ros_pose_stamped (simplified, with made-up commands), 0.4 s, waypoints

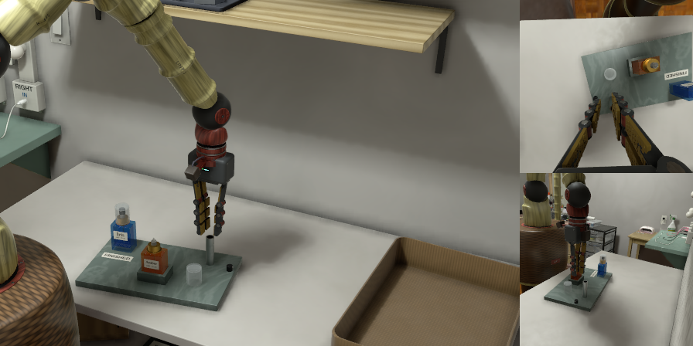R 536 -143 144, -1 1 -100, -22 97 1, 23. Camera -577 -1074 990, 73 52 -44, 59 -80 3
pose: {position: {x: 0.5360, y: -0.1427, z: 0.1435}, orientation: {x: 0.112, y: -0.994, z: -0.004, w: 0.002}}
gripper: {position: 0.0226}

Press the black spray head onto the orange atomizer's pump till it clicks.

pose: {position: {x: 0.5578, y: -0.1618, z: 0.1182}, orientation: {x: 0.532, y: -0.847, z: -0.002, w: 0.001}}
